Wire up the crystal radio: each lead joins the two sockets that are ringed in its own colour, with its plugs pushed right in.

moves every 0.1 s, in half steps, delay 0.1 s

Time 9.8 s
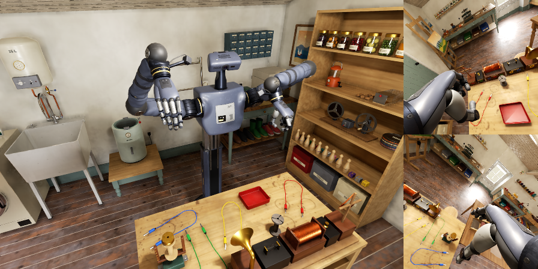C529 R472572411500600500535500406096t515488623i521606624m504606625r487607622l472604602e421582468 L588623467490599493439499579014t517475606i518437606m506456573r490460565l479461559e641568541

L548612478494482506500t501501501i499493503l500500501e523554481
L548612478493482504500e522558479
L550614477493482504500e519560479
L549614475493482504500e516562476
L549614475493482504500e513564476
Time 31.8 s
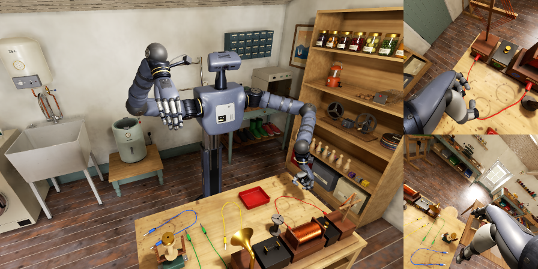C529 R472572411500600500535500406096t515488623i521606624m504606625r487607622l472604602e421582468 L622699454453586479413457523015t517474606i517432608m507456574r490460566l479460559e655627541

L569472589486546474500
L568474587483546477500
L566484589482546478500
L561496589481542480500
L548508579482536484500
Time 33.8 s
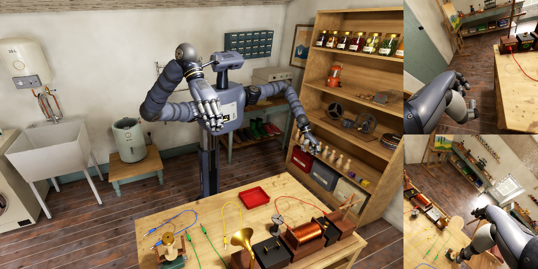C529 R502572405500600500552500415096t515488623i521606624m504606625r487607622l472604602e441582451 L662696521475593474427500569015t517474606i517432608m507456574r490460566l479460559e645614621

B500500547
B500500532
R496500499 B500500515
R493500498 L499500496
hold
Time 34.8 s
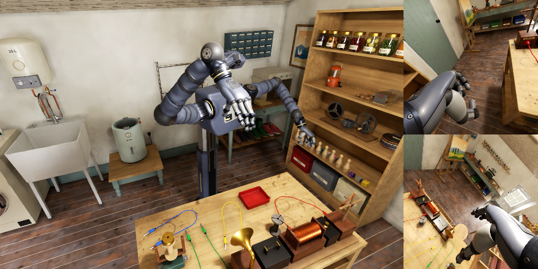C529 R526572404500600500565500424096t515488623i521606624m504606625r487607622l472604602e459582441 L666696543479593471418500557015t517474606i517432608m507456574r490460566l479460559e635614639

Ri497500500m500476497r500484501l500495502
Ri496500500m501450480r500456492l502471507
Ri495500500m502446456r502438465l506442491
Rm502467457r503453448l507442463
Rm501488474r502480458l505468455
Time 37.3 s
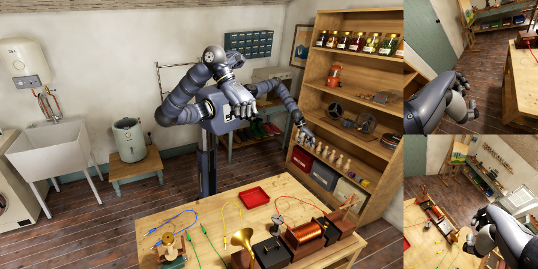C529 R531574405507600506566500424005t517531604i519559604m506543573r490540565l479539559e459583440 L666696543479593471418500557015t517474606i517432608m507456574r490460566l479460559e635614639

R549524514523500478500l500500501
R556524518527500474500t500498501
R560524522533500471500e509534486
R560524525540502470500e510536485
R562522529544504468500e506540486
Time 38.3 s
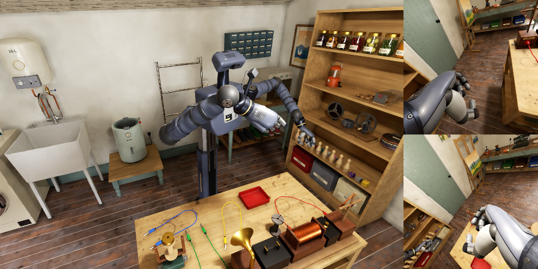C529 R564582421556548567565524428014t517527607i517568608m506544574r490540566l479539560e462601434 L666696543479593471418500557015t517474606i517432608m507456574r490460566l479460559e635614639

R531492506588512470500e494554497
R523488495592512472500e492552500
R514488480598514475500e490556504
R506494466604512478500e487558507
R497500450608512479500e484554510
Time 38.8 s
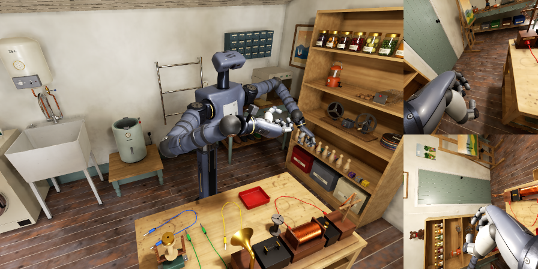C529 R571576420568468566569559458014t517527607i517568608m506544574r490540566l479539560e460616433 L666696543479593471418500557015t517474606i517432608m507456574r490460566l479460559e635614639

R490512435612512481500e480554514
R482526423615512481500e477550517
R475542416615510481500e477550519
R469560410616510482500e474548522
R465578409618510481500e473542524
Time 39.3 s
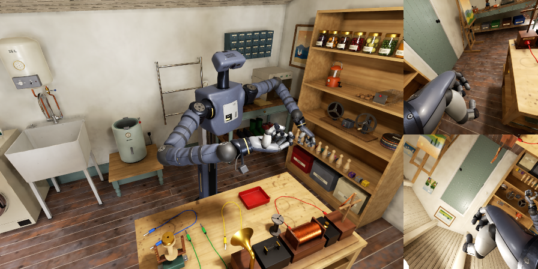C529 R566582397560421492579558519014t517527607i517568608m506544574r490540566l479539560e455630437 L666696543479593471418500557015t517474606i517432608m507456574r490460566l479460559e635614639

R459596414616512479500e470538526
R455612421615512481500e468534528
R452624433612514481500
R449632447609516478500
R447638462605518479500
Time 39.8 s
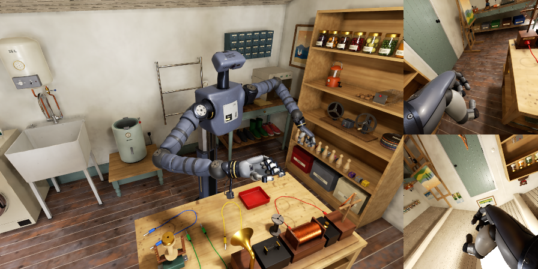C529 R555609374545459421588508546014t517527607i517568608m506544574r490540566l479539560e447640444 L666696543479593471418500557015t517474606i517432608m507456574r490460566l479460559e635614639

R445642478602520479500
R444640491599524479500
R438634499597528479500e473512529
R431624503595536475500e473506526
R424610504597544471500e477508525
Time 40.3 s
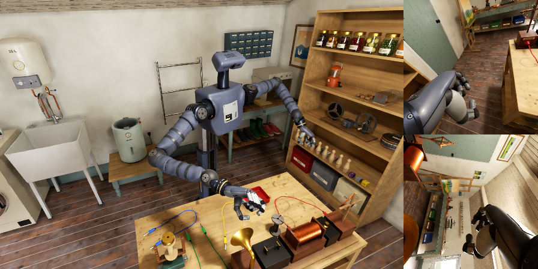C529 R536654368524547415590456501014t517527607i517568608m506544574r490540566l479539560e438645453 L666696543479593470418500557015t517474606i517432608m507456574r490460566l479460559e635614639

R422590506592548469500e481508521
R426572510584546469500e486508520
R435558516575544472500e487508518
R444546520567542474500e490508515
R453536523561538477500e490506513
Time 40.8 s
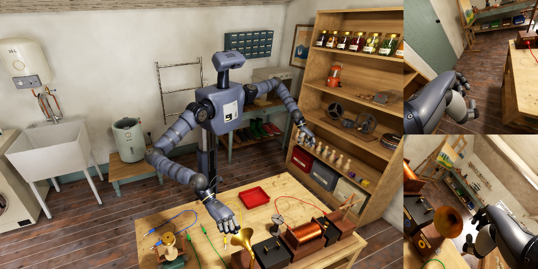C529 R516678373519592466561462430014t517527607i517568608m506544574r490540566l479539560e433647459 L666696543479593470418500557015t517474606i517432608m507456574r490460566l479460559e635614639

R460530525554534481500
R467522523546528484500
R474516522537524487500
R478512521531518489500
R484508515523514492500
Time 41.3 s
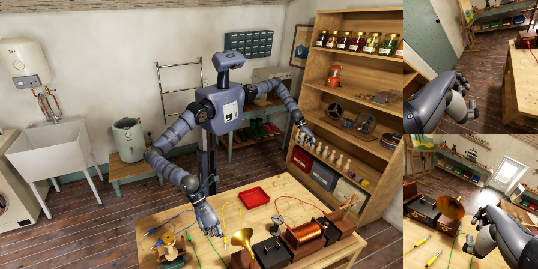C529 R507685381531595502533491406014t517527607i517568608m506544574r490540566l479539560e430648462 L666696543479593471418500557015t517474606i517432608m507456574r490460566l479460559e635614639

R490506510516510496500
R494502506509506497500
hold
hold
R501500501
R506504509
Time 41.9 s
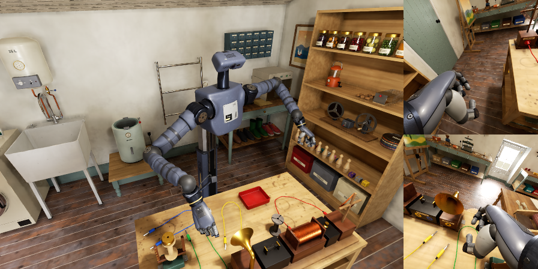C529 R506685383535593509526500403014t517527607i517568608m506544574r490540566l479539560e429648463 L666696543479593471418500557015t517474606i517432608m507456574r490460566l479460559e635614639

R511508517500502500500
R519514531500504500500
R529520544500504500500
R542526552500506500500
R551532550500508500500
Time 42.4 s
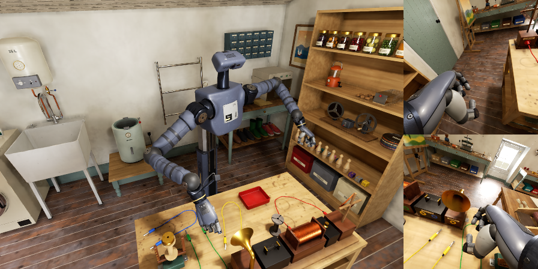C529 R510688390535593509524500403014t517527607i517568608m506544574r490540566l479539560e429651466 L666696543479593471418500557015t517474606i517432608m507456574r490460566l479460559e635614639

R562534541500508500500
R567536529500508500500
R575536520500508500500
R578536514500508500500
R579536513500508500500
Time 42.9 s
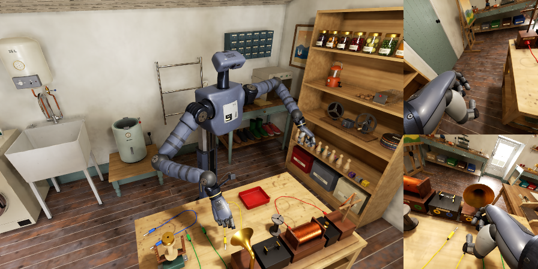C529 R527698400535593506516500401014t517527607i517568608m506544574r490540566l479539560e439664467 L666696543480593471418500557015t517474606i517432608m507456574r490460566l479460559e635614639

R579538513500508500500
R579538513500508500500
R579538516500508500500
R576538518500508500500
R573538521499508501500
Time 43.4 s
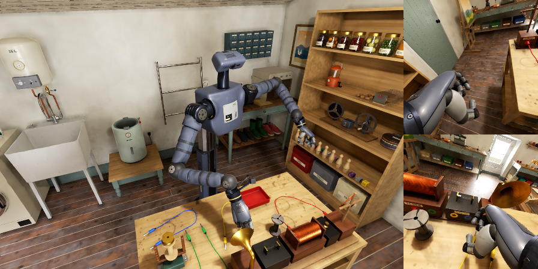C529 R549708403536593504509500400014t517527607i517568608m506544574r490540566l479539560e460678467 L666696543480593471418500557015t517474606i517432608m507456574r490460566l479460559e635614639

R567540524499508501500
R560546522500506500500
R549552519500504500500
R537556515500504500500
R525554512
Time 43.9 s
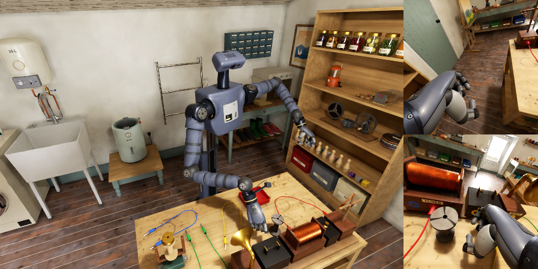C529 R566720409535594501503500400014t517527607i517568608m506544574r490540566l479539560e477685471 L666696543479593471418500557015t517474606i517432608m507456574r490460566l479460559e635614639

R520550509
R514542506e513504507
R510532504e508500503
R504520501
R503510500
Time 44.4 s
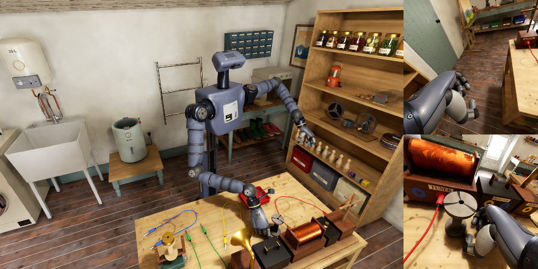C529 R572733411535594501502500400014t517527607i517568608m506544574r490540566l479539560e483687475 L666696543479593471418500557015t517474606i517432608m507456574r490460566l479460559e635614639

R500504500
hold
hold
R504500501
R510500504
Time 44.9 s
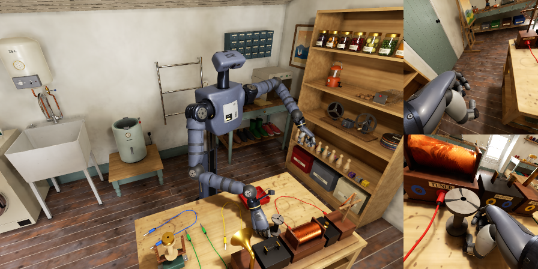C529 R572734411535594501502500400014t517527607i517568608m506544574r490540566l479539560e483687475 L666696543479593471418500557015t517474606i517432608m507456574r490460566l479460559e635614639

R514500506
R518500507
R521500507
R521500507
R521500507
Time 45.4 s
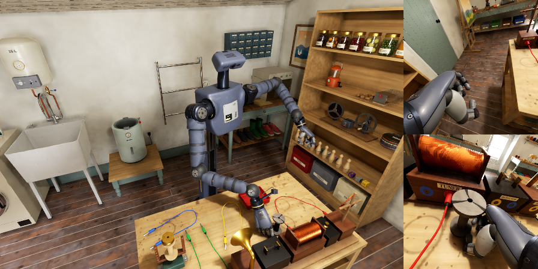C529 R577735413535594501502500400014t517527607i517568608m506544574r490540566l479539560e487688476 L666696543479593471418500557015t517474606i517432608m507456574r490460566l479460559e635614639

R521498507
R520498509
R520500509
R517500506
R511498503
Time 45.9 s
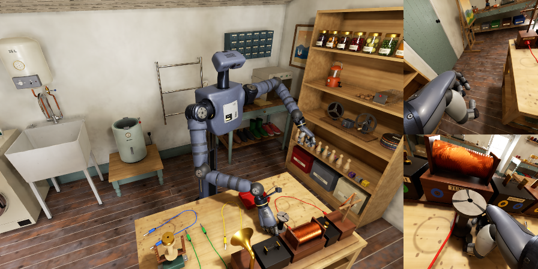C529 R582734415535594501502500400014t517527607i517568608m506544574r490540566l479539560e492688477 L666696543479593471418500557015t517474606i517432608m507456574r490460566l479460559e635614639

R501494501
R493488498
R485474495
R479458493
R478444491
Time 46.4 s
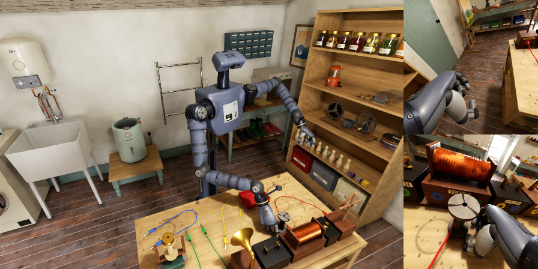C529 R581730415535594501502500400014t517527607i517568608m506544574r490540566l479539560e491688476 L666696543479593471418500557015t517474606i517432608m507456574r490460566l479460559e635614639

R479440490e478492480
R483450494e482492481
R487464496500500500500
R494480497
hold
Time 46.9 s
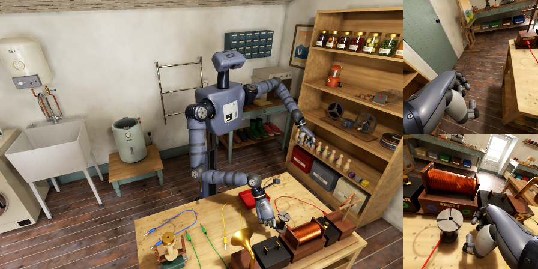C529 R577717413535594501502500400014t517527607i517568608m506544574r490540566l479539560e487686472 L666696543479593471418500557015t517474606i517432608m507456574r490460566l479460559e635614639

hold
R500500500
R499500499t500497500i500502500
R490500498500492500500
R479500498500482500500
R463500497500470500500
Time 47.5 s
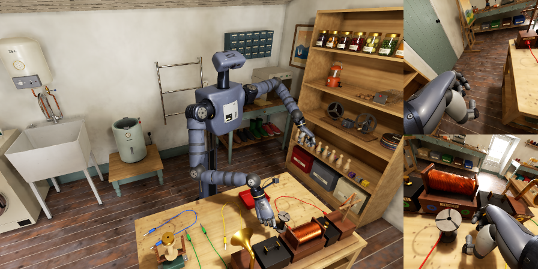C529 R575717413535594502506500400018t517524607i517569608m506544574r490540566l479539560e485686472 L666696543479593471418500557015t517474606i517432608m507456574r490460566l479460559e635614639

R448502498500458500500
R432502496500446500500
R424502496501436499500
R419500494501434499500
R417502494501434499500
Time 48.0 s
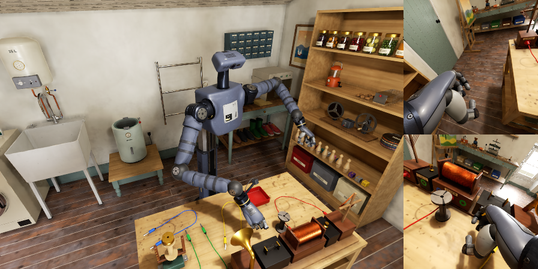C529 R561717413531594516545500411018t517524607i517570608m506544574r490540566l479539560e463677464 L666696543479593470418500557015t517474606i517432608m507456574r490460566l479460559e635614639

R418502493500432500500
R417500491500432500500
R418500493501434499500
R419500494501432499500
R421500496500432500500
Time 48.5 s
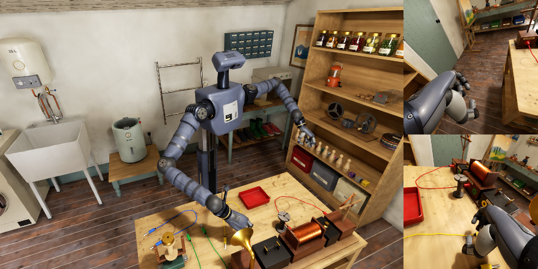C529 R535718412514594532592500460018t517524607i517570608m506544574r490540566l479539560e447659455 L666696543479593471418500557015t517474606i517432608m507456574r490460566l479460559e635614639

R421500499500432500500
R421502499501432499500
R421502499503432500500
R422502500501432501500
R425504500500430503500
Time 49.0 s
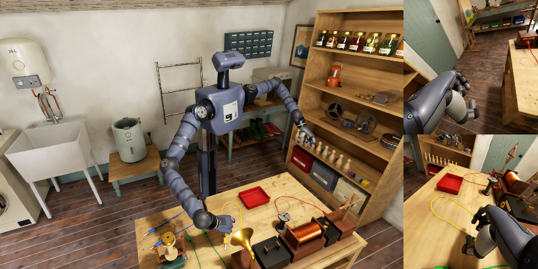C529 R513718411493594535598499522018t517524607i517570608m506544574r490540566l479539560e452657450 L666696543479593471418500557015t517474606i517432608m507456574r490460566l479460559e635614639

R434512500500432503500
R446520502500436503500
R463526502500442503500
R476528501500452503500
R489524500500466503500
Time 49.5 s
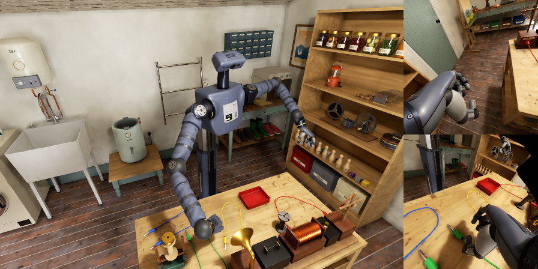C529 R498722411476594526572499569018t517524607i517570608m506544574r490540566l479539560e462656445 L666696543480593471418500557015t517474606i517432608m507456574r490460566l479460559e635614639

R499518501501478501500
R501510501500488500500
hold
hold
R494508503499498501500
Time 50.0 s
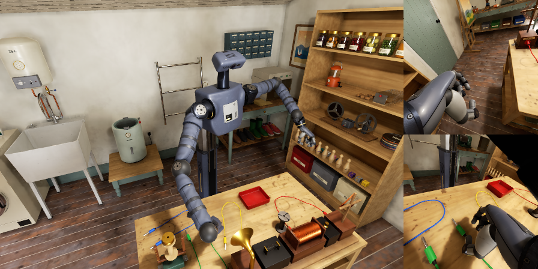C529 R497726411471593521558499581018t517524607i517570608m506544574r490540566l479539560e467657444 L666696543479593471418500557015t517474606i517432608m507456574r490460566l479460559e635614639

R490516507
R484526512500496500500
R480532514500496500500
R484534510499496501500
R491530506t500504500i500496500
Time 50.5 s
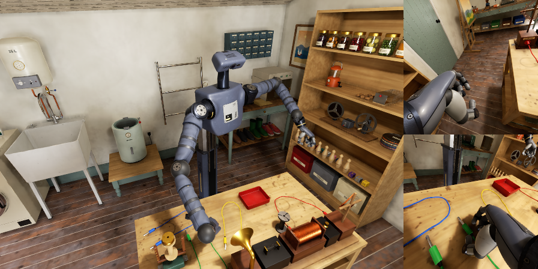C529 R493732413470593520556500583018t517524607i517570608m506544574r490540566l479539560e466658445 L666696543479593471418500557015t517474606i517432608m507456574r490460566l479460559e635614639

R497520503t500505500i500495500
R500510500i500495500
R501508501t500503500i500495500
Ri501495500
Rt500502500i501495500
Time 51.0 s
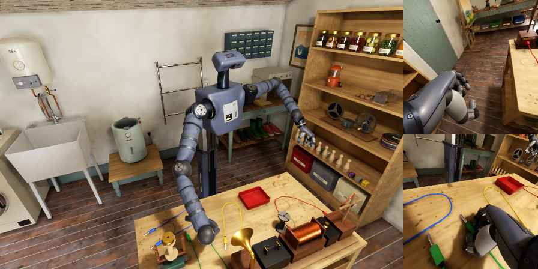C529 R493735413470593519555501583011t518528606i518564607m506544574r490540566l479539560e468659446 L666696543479593470418500557015t517474606i517432608m507456574r490460566l479460559e635614639

Rt500503500i501496500
Rt499504500i500496500
Ri500496501
Rt499502500i500499500
Rt500507497i501494497m500500498r500500497l500500498
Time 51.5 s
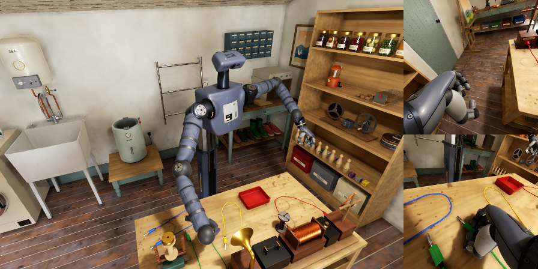C529 R493735413470593519555501583006t518531606i518559608m506544574r490540566l479539560e468660446 L666696543479593470418500557015t517474606i517432608m507456574r490460566l479460559e635614639

Rt501513494i502489493m500500497
R497506500t501513494i502487493m500500497r500500497l501500497
Rt501514494i502487493m500500497r500500497
Rm500500497r500500497l501501497
Ri501487493m500500497r500500497
